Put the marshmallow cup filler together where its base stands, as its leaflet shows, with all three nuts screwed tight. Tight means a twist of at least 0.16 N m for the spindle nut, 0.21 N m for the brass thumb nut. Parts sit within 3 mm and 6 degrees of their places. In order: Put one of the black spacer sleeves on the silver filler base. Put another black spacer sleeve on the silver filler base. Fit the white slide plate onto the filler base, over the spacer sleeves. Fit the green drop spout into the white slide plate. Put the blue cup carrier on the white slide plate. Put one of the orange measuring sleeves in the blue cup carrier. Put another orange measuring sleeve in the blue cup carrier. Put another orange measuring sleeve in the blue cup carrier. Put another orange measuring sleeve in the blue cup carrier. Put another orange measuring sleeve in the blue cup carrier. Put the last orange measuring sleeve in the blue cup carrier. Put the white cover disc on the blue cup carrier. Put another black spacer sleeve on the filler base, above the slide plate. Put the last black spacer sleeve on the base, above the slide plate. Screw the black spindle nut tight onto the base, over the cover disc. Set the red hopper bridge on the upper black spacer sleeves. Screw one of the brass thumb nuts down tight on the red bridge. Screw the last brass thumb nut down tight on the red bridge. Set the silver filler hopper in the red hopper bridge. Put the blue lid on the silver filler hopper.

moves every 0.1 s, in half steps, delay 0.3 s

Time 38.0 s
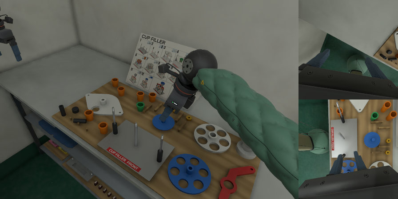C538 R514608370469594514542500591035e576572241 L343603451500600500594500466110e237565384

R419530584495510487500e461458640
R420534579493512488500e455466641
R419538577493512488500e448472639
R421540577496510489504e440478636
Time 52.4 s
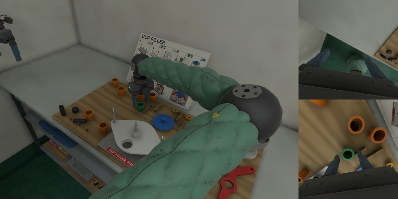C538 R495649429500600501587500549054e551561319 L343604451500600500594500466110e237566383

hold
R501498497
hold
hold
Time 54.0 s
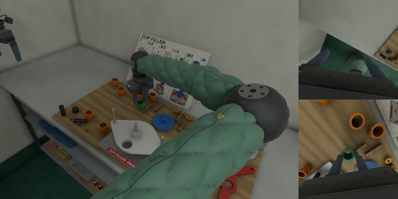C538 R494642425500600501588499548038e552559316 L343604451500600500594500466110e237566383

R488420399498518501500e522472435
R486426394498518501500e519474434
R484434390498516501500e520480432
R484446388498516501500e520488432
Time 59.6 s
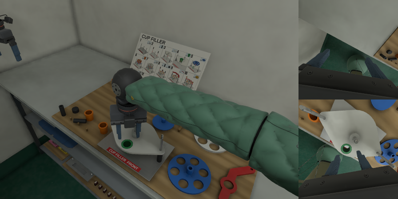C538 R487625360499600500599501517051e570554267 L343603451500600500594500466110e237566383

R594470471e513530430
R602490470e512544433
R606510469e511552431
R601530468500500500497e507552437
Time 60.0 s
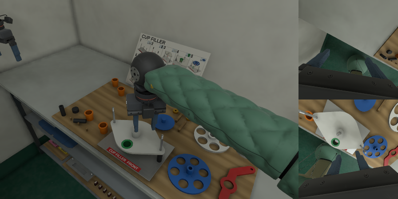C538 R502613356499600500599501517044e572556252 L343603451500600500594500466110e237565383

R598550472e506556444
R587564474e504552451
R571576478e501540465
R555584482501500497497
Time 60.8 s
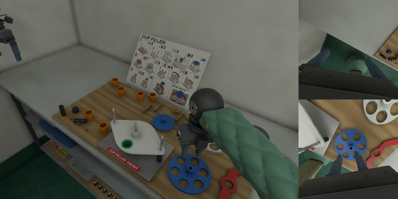C538 R540635346499600500599501517038e575578224 L343603451500600500594500466110e237566384

R497514499
hold
hold
hold
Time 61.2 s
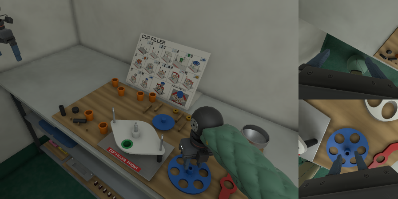C538 R542647345499600500599501517038e575583223 L344603451500600500594500466110e237566384

hold
hold
R497496499
hold
R497496499
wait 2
R497506499
R495516498
R495524498
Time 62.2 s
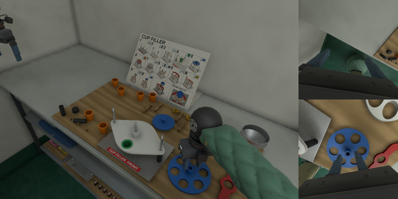C538 R542647345500600500599500517038e575583223 L343603451500600500594500466110e237566384

R497528497
R499522498
R499514498
hold
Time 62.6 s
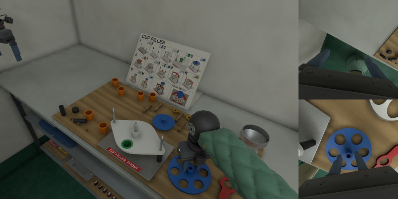C538 R541651345500600500599500517038e575583223 L343603451500600500594500466110e237566384

hold
R497496499499500498480
hold
R499498498500500500500
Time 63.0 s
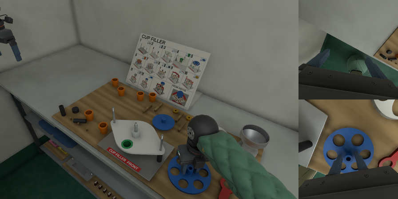C538 R542655345500600500599500517038e575584223 L343603451500600500594500466110e237566384

hold
R499498498
R499498498500500500493
hold
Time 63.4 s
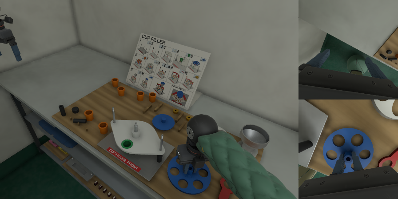C538 R541655345500600500599500517024e575584224 L343603451500600500594500466110e237566384

hold
R499484498500500500504
R497466499
R496436500
R494408500500496500500
R489384504500490500500
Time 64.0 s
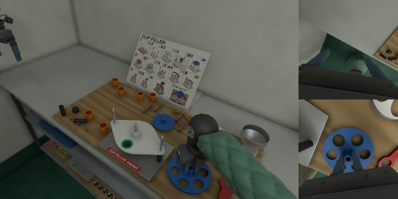C538 R542653345500600500599500517024e575584224 L343603451500600500594500466110e237566384

R484374509500486500500
R477374511500484500500
R467376515500482500500e500446543
R457382521500482500500
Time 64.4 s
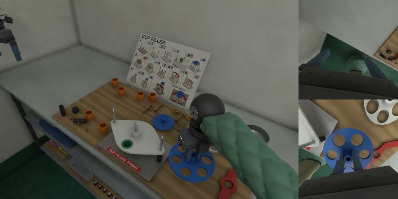C538 R540632346500600500598500522024e575581223 L343603450500600500594500466110e237566384

R445384528500482500500
R432400535498482501500
R422414542500482500500e488426584
R414444545500484500500e485430586
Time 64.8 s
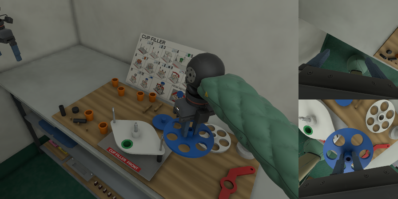C538 R532606350500600500594500534024e575572230 L343603451500600500594500466110e237565384

R407468548500484500500e482438591
R405500548500484500500e482454595
R413530545500484500500e484470590
R424562541501484502500e486488585
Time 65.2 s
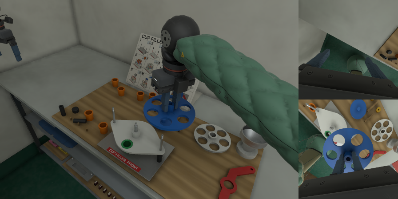C538 R515591359500600500589500546024e573557246 L343603451500600500594500466110e237566384

R436584534503486501500e490504573
R457592521503492501500e495520558
R476588510501496502500e499524541
R492564501
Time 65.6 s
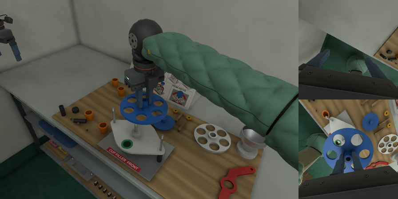C538 R497600369500600499582500557024e569550264 L343604451500600500594500466110e237565384

R497540499
R501516497502500499500
hold
hold
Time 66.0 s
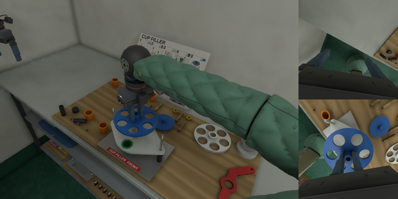C538 R492617372499600499581501559024e569553272 L343604451500600500594500466110e237565383

hold
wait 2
R502498495
hold
hold
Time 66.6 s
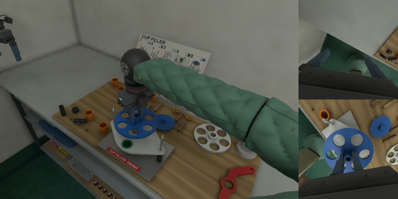C538 R492618372500600500581500559024e569555272 L343603451500600500594500466110e237565383

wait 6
R499498498
R497500499
R497504499
R499506498
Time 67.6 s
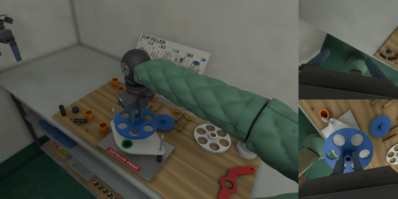C538 R492619372500600500581500559024e569555271 L343603451500600500594500466110e237565383

R501512497
R501518497
R501530497
R499540498e498512518
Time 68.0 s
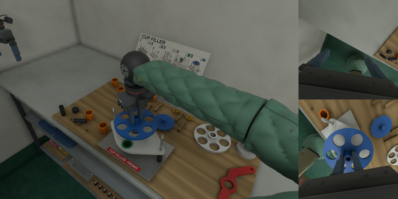C538 R492620372500600500580500559024e569555272 L343604451500600500594500466110e237565383

R499534498
R499516498
R501504497
hold
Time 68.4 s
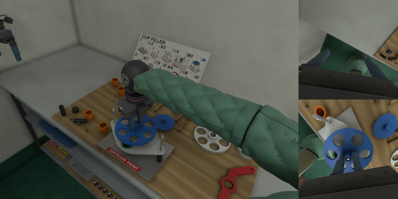C538 R492628372500600500581500559024e570558273 L343604451500600500594500466110e237566383

hold
hold
R499498498500500500510
hold
R501496497
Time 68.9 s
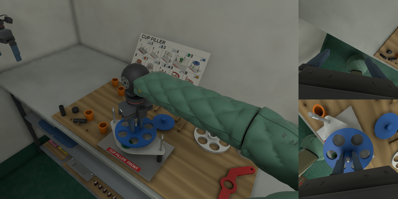C538 R492630372500600500581500559024e570558273 L343603451500600500594500466110e237566383

hold
R501490497
R499478498
R496460500
R487442505500498500500
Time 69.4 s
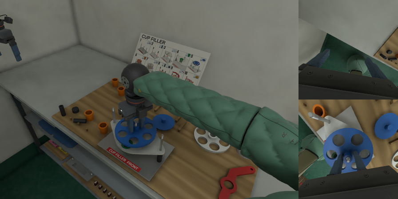C538 R492630372500600500581500559034e570558273 L343603451500600500594500466110e237566383

R466430518500492500504e479462540
R442426532500484500500e468448565
R424436541500478500508e460452583
R414452545500474500500e455462593
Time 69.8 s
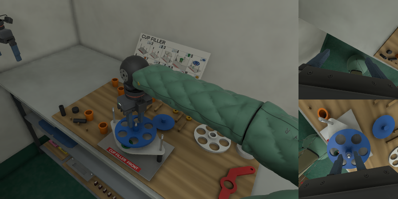C538 R491622373500600500580500560034e569556274 L343603451500600500594500466110e237566383

R420480542500474500503e455476593
R427506538500476500500e459490587
R439534531500478500503e468506577
R452554526501478502500e474522571
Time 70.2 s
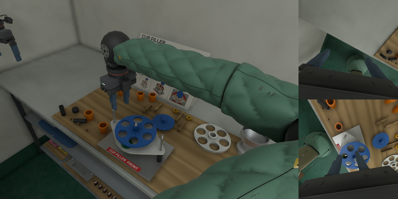C538 R475609381500600500570500571042e561545289 L343604451500600500594500466110e237566383

R461574520503476501504e480534564
R471594514502474499500e486546557
R480602508500476500500e491550549
R489598504501482502500e494550539
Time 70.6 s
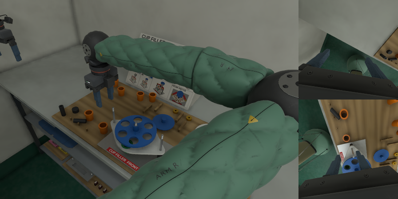C538 R461615389500600499556500583048e554544304 L343603451500600500594500466110e237565384

R496580501501490502500
R499554498
R499526498502500499503
R501508497
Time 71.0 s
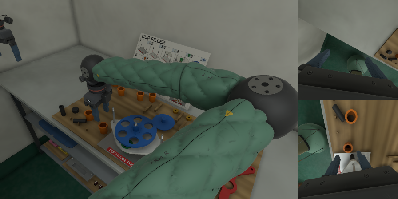C538 R456634392500600499543500590052e552553314 L343604451500600500594500466110e237565383

hold
hold
hold
hold
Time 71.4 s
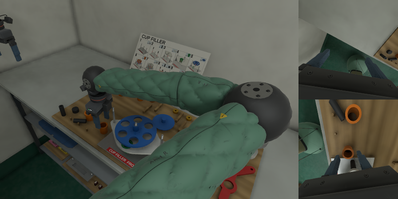C538 R456645392500600500540500592052e552557316 L343603451500600500594500466110e237565383

hold
R500510496
R500520494501500502500
R500522496
R501516497
R501508497
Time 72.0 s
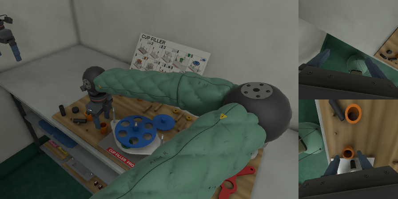C538 R456646392500600500540500592055e552558316 L343604451500600500594500466110e237565383

hold
R501498497500500500480
hold
hold
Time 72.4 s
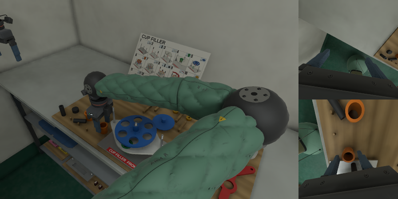C538 R456650392500600500540500592055e552561317 L343604451500600500594500466110e237565383

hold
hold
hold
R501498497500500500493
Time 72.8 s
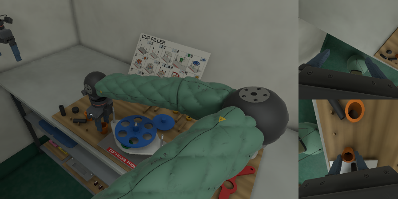C538 R456650392500600500540500592039e552561317 L343604451500600500594500466110e237565383

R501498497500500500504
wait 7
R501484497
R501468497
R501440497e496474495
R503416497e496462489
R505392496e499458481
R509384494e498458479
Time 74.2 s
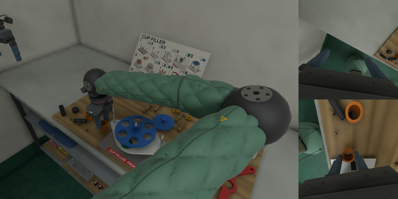C538 R456646392500600500540500592039e552559316 L343604451500600500594500466110e237565383

R516378491e499456475
R521384487e502462471
R528402484e506472467
R537422479
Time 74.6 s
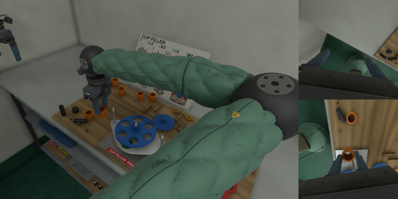C538 R457622391500600500540500592039e553549310 L343603451500600500594500466110e237565383

R548452474
R555488472
R563528469
R563558469e531540460
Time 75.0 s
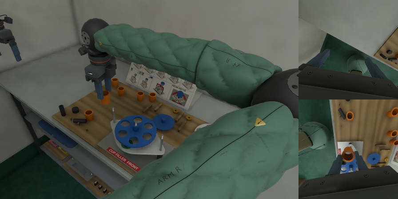C538 R464603388500600500540500592039e555542301 L343604451500600500594500466110e237565383

R554572474
R539570478
R521552487
R508530493
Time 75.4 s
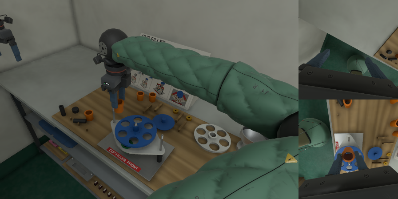C538 R477611382499600500540500592039e562548289 L343603451500600500594500466110e237565383

R503514497
hold
R501498497502500499500
hold
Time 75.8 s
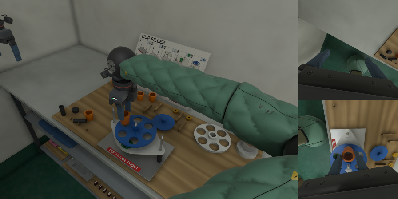C538 R481621380500600500540500592039e565555286 L343604451500600500594500466110e237565383

hold
hold
hold
hold
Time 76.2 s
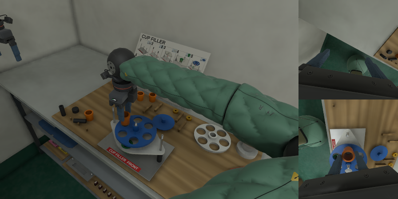C538 R481622380500600501540499592039e566555285 L343604451500600500594500466110e237565383

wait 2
R500498496498500501500
R502500495
R503504497
R501506497
R499508498
R501514497e496502512
